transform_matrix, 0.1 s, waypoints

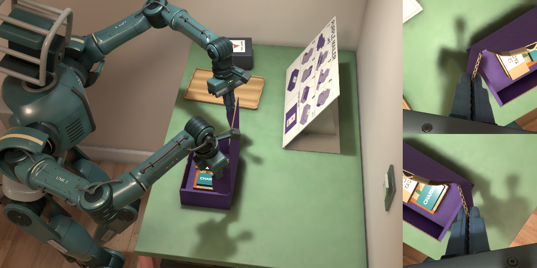R 569 -142 196, 19 17 -97, 68 -74 1, 2. L 574 130 195, 17 -15 -97, -70 -71 -2, 2. Base. Camera 713 -1127 1391, -13 68 -72, 99 15 -3
right matrix: 0.711 0.677 0.190 0.569 0.656 -0.736 0.168 -0.142 0.253 0.006 -0.967 0.196; gripper: 0.002
left matrix: 0.689 -0.704 0.173 0.574 -0.688 -0.710 -0.150 0.130 0.229 -0.015 -0.973 0.195; gripper: 0.002
base: 0.000 0.000 0.000

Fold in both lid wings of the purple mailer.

right matrix: 0.803 0.554 0.218 0.562 0.535 -0.832 0.144 -0.137 0.262 0.001 -0.965 0.194; gripper: 0.003
left matrix: 0.784 -0.585 0.208 0.568 -0.571 -0.811 -0.128 0.125 0.244 -0.018 -0.970 0.195; gripper: 0.003
